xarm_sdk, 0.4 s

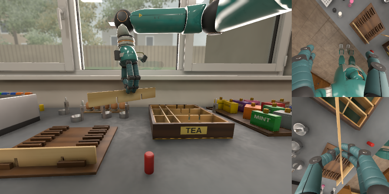R 487 -313 169, -9 1 -100, -98 17 9, 0, tips 0 -8 145, 12 7 146, -12 7 147. L 486 145 416, 0 0 -100, 0 -100 0, 126, tips 0 75 145, 12 -74 147, -12 -74 147. Base. Head -46 9. Camera 165 -67 205, 69 -71 -16, -72 -70 0
right.set_servo_cartesian([486.7, -313.1, 169.1, 174.9, -0.6, -100.1])
right.set_gripper_position(0)
right.move_thumb(0.0, -8.0, 144.6)
right.move_index(11.5, 7.4, 145.9)
right.move_middle(-11.5, 7.4, 146.6)
left.set_servo_cartesian([485.7, 144.9, 415.6, 180.0, 0.1, 0.1])
left.set_gripper_position(850)
left.move_thumb(0.0, 75.1, 145.4)
left.move_index(11.5, -74.1, 146.5)
left.move_middle(-11.5, -74.1, 146.5)
base.move(0.0, 0.0, 0.0)
head.move(-45.9, 9.2)

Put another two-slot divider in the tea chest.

right.set_servo_cartesian([454.6, -383.4, 169.3, 175.0, -1.1, -82.1])
right.move_thumb(0.0, 21.5, 125.0)
right.move_index(11.5, -15.9, 133.5)
right.move_middle(-11.5, -17.9, 132.2)
left.set_servo_cartesian([485.6, 144.9, 415.6, 180.0, 0.1, 0.1])
